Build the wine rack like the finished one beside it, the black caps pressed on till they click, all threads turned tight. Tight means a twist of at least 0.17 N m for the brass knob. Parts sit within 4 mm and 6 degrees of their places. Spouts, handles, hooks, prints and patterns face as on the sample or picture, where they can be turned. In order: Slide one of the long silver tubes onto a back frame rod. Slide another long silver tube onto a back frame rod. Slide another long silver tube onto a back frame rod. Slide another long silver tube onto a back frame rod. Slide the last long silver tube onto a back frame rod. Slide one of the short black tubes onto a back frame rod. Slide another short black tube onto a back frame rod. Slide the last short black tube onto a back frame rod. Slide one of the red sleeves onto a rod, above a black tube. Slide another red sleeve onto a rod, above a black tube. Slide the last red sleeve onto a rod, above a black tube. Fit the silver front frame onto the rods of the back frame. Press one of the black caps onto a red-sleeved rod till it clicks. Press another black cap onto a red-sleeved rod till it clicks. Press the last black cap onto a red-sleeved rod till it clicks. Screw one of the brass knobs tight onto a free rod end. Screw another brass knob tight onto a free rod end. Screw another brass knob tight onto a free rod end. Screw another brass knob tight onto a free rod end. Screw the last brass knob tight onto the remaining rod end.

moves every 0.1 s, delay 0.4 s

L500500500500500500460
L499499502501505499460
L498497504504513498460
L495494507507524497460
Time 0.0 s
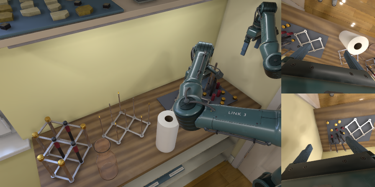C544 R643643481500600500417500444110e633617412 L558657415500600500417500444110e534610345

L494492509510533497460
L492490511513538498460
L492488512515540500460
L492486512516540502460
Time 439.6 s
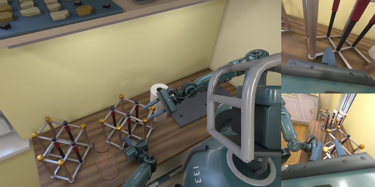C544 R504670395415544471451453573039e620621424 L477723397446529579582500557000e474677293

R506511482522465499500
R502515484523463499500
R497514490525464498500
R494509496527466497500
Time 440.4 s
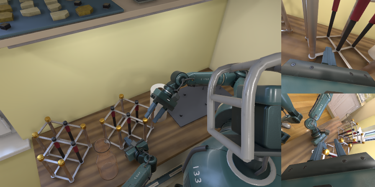C544 R507672387450570449427435482039e606652427 L477723397446529579582500557000e474677293

R493502507527466498500
R495505508526465497500e464484501
R499508512524464496500e476472504
R501509515522464494500e482464505
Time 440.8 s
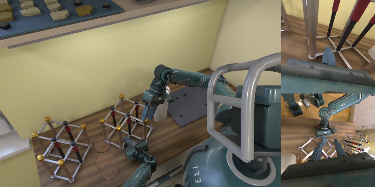C544 R503672389474590465447456428039e582655429 L477723397445529579582500557000e474677293

R502508514518469494500e487470503
R502507511513476495500e491479501
R502505507507486496500e496487501
R500503504
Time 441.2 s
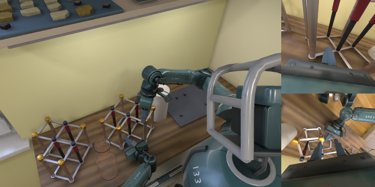C544 R502674392491599486485485402039e571649430 L477723397446529579582500557000e474677293

hold
hold
R500506500
R500511500
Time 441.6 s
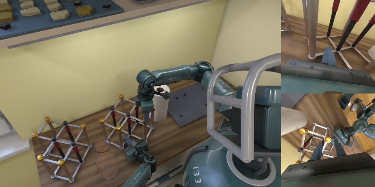C544 R503676396500600500513500401039e567638431 L477723397446529579582500557000e474677293

R500516501
R500517501500500499500
R500515501
R499511501
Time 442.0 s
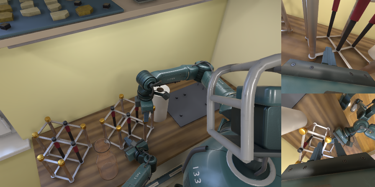C544 R504679396500600500513500401039e567639431 L477723397446529579582500557000e474677293

R499506501
hold
hold
R500501500500501500479
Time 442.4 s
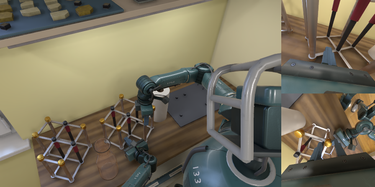C544 R504684396501600500513500401039e568642431 L477723397446529579582500557000e474677293

hold
hold
R499500501
hold
hold
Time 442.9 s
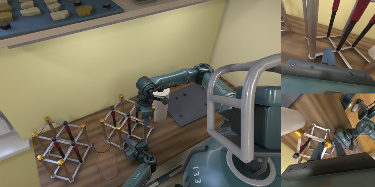C544 R504685396501600500512500401032e568642431 L477723397446529579582500557000e474677293

R499500500500500500492
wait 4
R499500500500515500500
R499500500500532500500
R499500500500547500500
R499500501500554500500
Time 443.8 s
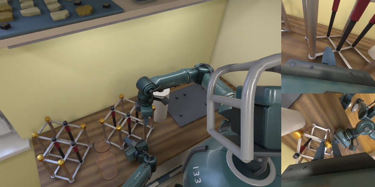C544 R504685396501600500512500401023e568642431 L477723397446529579582500557000e474677293

R499500501500558500500
R499500501500558500500
R499500501500559500500
R499500501500559500500
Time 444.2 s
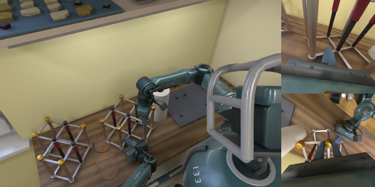C544 R504685396501600500455501411023e568643430 L477723397446529579582500557000e474677293

R499500501500559500500e500499500
R499500501500558500500
R499500501500559500500
R499500501500559500500
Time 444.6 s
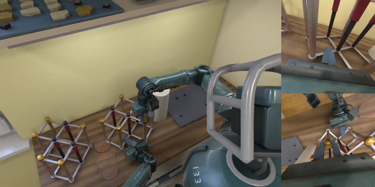C544 R504685396501600500403501474023e567644430 L477723397446529579582500557000e474677293

R500500501500559500500
R500500501500558500500
R500500501500559500500
R500500501500559500500
